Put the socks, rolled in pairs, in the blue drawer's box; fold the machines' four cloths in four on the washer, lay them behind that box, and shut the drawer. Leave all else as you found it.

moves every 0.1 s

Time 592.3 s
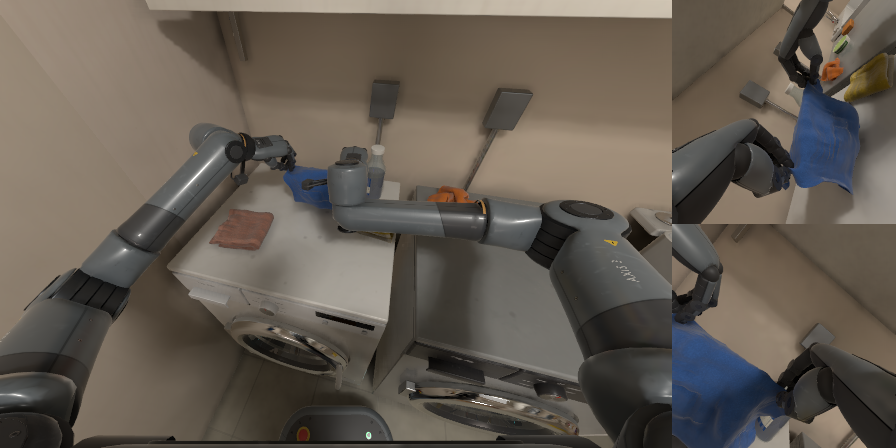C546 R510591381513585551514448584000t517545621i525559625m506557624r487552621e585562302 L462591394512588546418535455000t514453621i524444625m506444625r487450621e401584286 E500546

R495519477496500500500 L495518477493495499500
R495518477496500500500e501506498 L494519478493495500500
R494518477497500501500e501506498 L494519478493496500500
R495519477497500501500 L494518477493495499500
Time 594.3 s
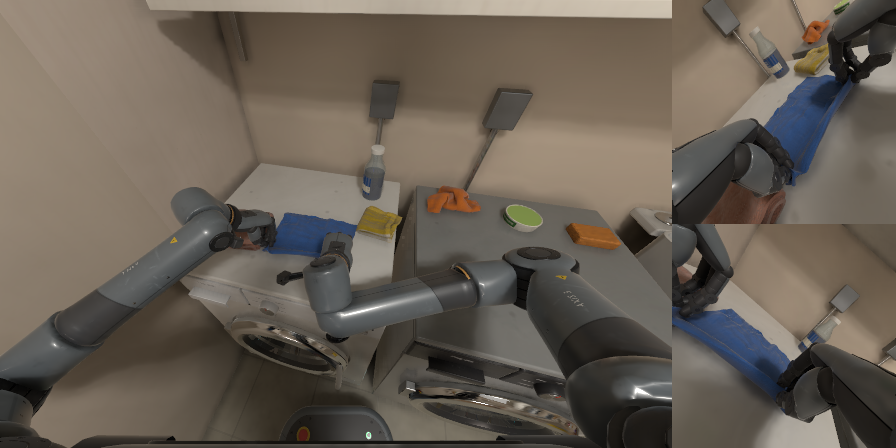C546 R499622335507596529516471594000t516545621i524558625m506557624r487552621e583582296 L451620347500600500444500417000t515453621i524444625m506446624r487450621e386592256 E500546

R500500501t504519491i499483493m500493497
hold
hold
R500499500
hold
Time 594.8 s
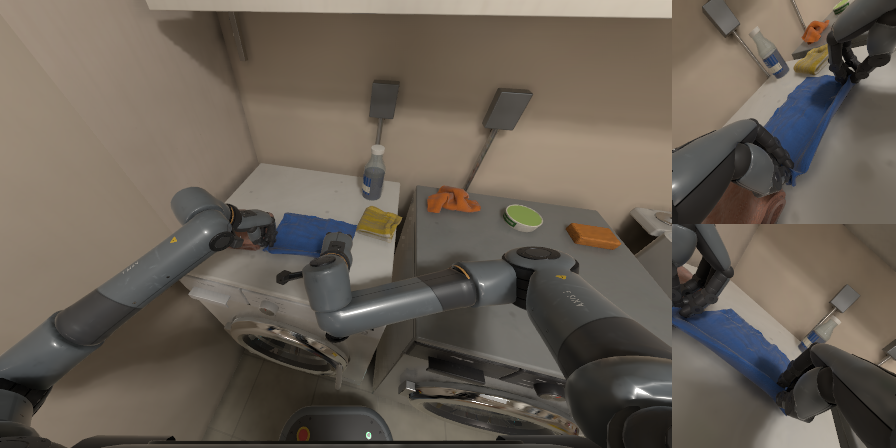C546 R499622335507596528516471594000t516545621i524558625m506557625r487551621e582582296 L451620347500600500443500418000t515453621i524444625m506446624r487450621e386592256 E500546

hold
R500500499 L500501499
R499500497t503512495i499487495m500495498r500502500 L499501498t504489495i499512495m500503498r500498500
R499500496t501496500i500498498m500503499r499509501 L499500497t503505500i500500498m500495500r499492500
R499499495t500482502i501509499m500511500r499513500 L499499497t502520503i501489500m500492500r498481501
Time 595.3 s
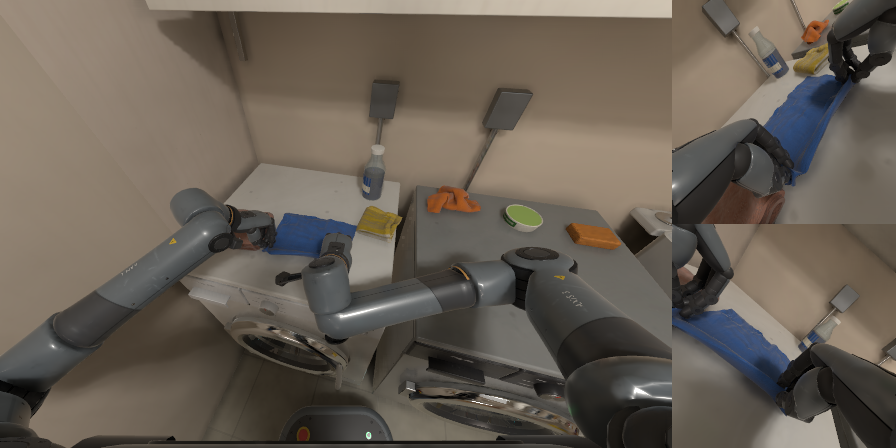C546 R499622334507596528516471594000t516545621i524558625m506557625r487552621e582583296 L451621347500600500443500418000t515453621i524444625m506446624r487449621e386592255 E500546

R499499495t500480502i501511499m500512500r499510500 L499499497t502523503i501487500m500487501r499484501
R499498496t500490503i500504501m500502501r500503500 L499498498t501512503i500496501m500497501r500497500
R499494496t500494501i500503501m500502501r500505500 L500494498t500506501i500497500m500495501r500499499
R500489497t500495500i500504500m500504500r499508500 L500489498t500505500i500496500m500494500r500496499
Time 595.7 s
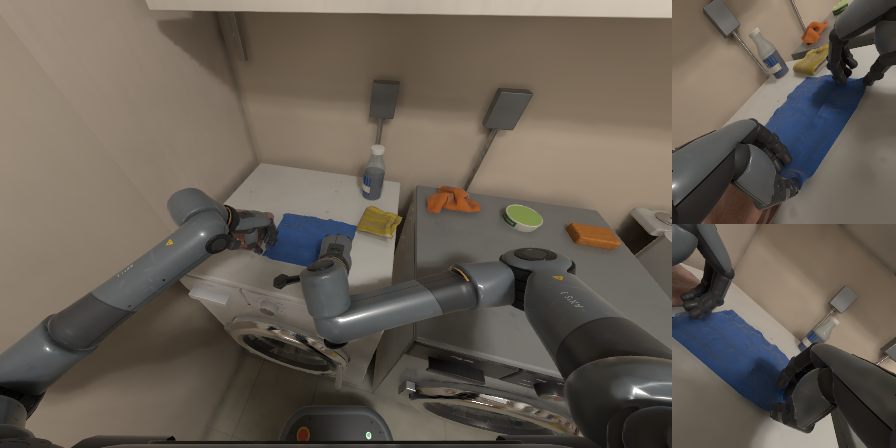C546 R498620332507596528516471594020t516528624i525565625m506565625r486563621e582583296 L450619345500600500443500418020t517472624i525435625m506437624r486436622e385592255 E500546

R500486498 L501487498
R500486500 L501486500500499500500
R502487510496499500500e504490503 L503487510500494500500r500498500
R506488520492498501500e510486502 L505489519500489500500
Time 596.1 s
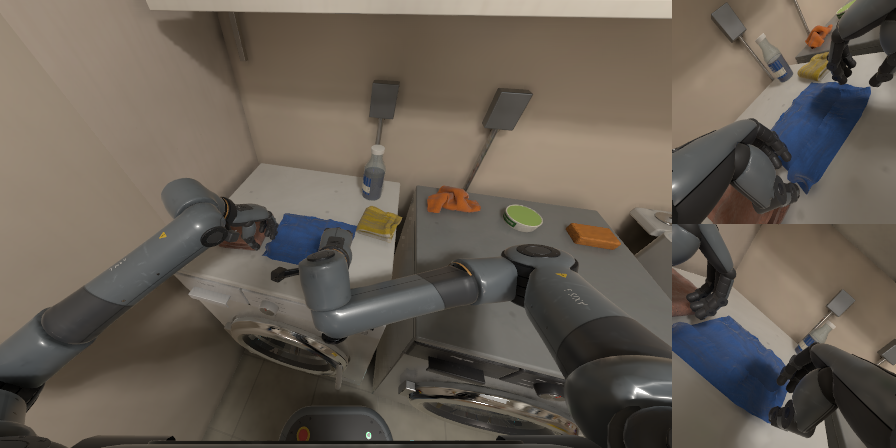C545 R498615333507596526515473595030t516523623i526570624m506570625r485571621e582581298 L451614347500600500447500415031t517477624i526430625m506430624r485430621e385590258 E500546

R508488526491498502500e512487500 L507489523500487500500
R508488527490498503500e510489500 L507489524500487500500
R507487526490498503500 L506488523500487500500
R507487525491498502500 L505489522500487500500
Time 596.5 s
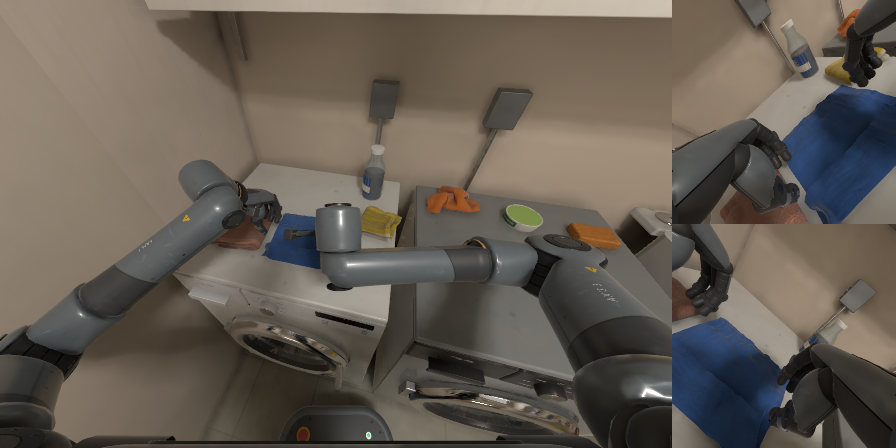C546 R502609344503599511513488598031t516523623i526570624m506570625r485571621e586575297 L454609357500600499465499407031t517477623i526430625m506430624r485429621e391591268 E500546

R507488525491497502500 L506488523501487501500
R507489524492497502500 L506489522501488501500
R505493515495499501500 L504494513500493500500
L501498504
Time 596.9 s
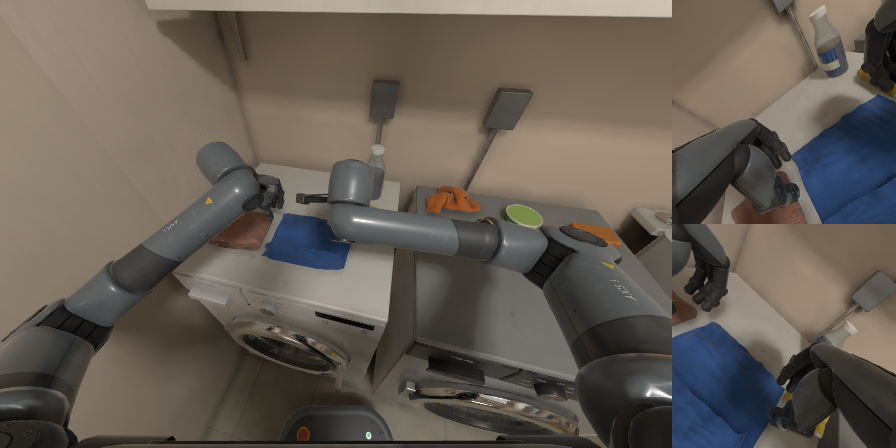C546 R504605353500600500510500599031t516523623i526570624m506571625r485571621e587572298 L456605365500600499480499402031t517477623i526430625m506430624r485429621e396590276 E500546

R499499499
hold
hold
hold
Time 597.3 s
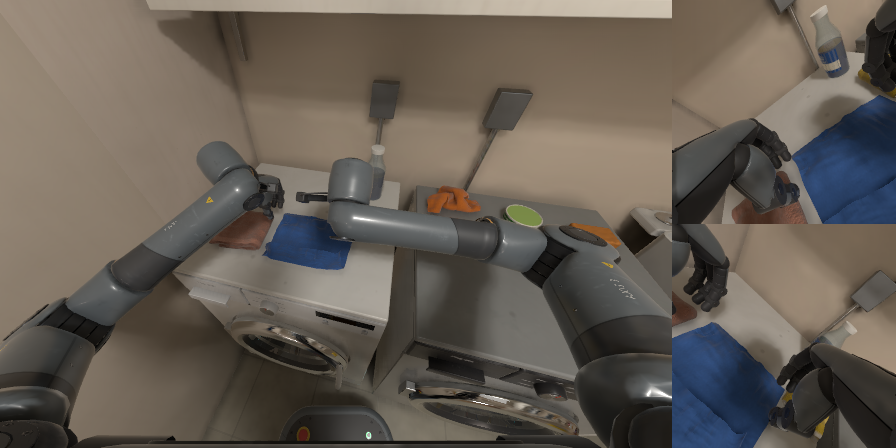C546 R504605353501600500510500599031t516523623i526570624m506571625r485571621e587572298 L456604365500600499480500402031t517477623i526430625m506430624r485429621e396590277 E500546

R500501500
R500501500
hold
hold
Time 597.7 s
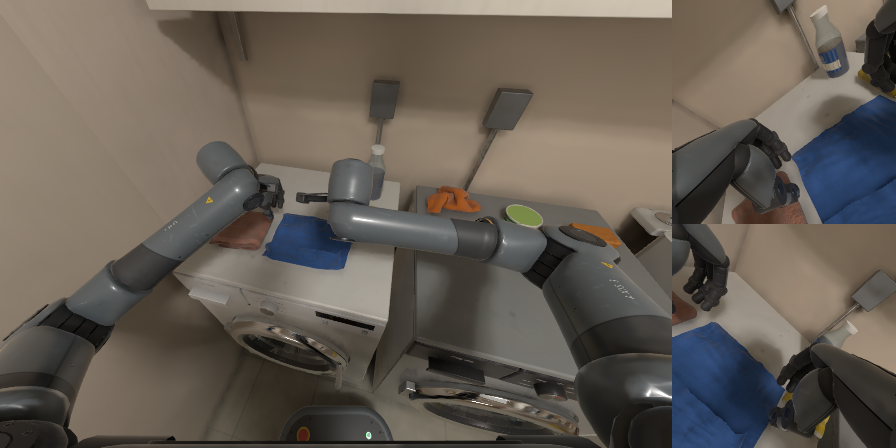C546 R504605353501600500510500599031t516523623i526570624m506571625r485571621e587572298 L456604365500600500480500402031t517477623i526430625m506430624r485429621e396590277 E500546

R502506509500496501500t500501500i500499500m500499500r500498500 L504507508500501500500t500499500i500501500r500501500
R502512519500493501500t501504500 L507513516500502500500t501495499i500503499m500501500
R503514523500492500500t500501500e502499499 L509515520500502500500t500498500i500501500
R502514523500492500500t500503500i500499500m500499500e502497500 L510516519500502500500t500497500i500502500r500501500
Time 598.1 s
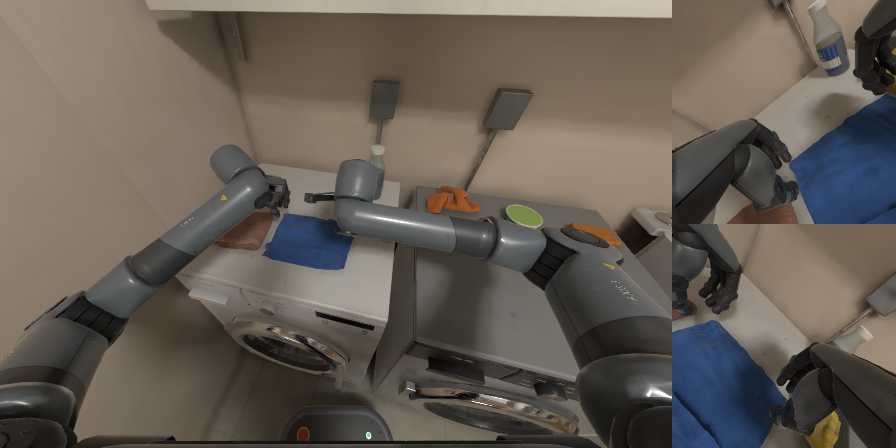C546 R505611361500600499500501600028t517525623i526569624m506570625r485569621e588572298 L459610372500600499478499403027t517474623i526431624m506430624r485430621e400590280 E500546

R502513521501493500500t500499500 L508515517501502500500t500494499i500503500m500501500
R502512518501495500500 L507514515t500501500i500499500
R502512514500496501500 L506512513501501500500i500499500
R502512512 L504512510500501500500i500498500
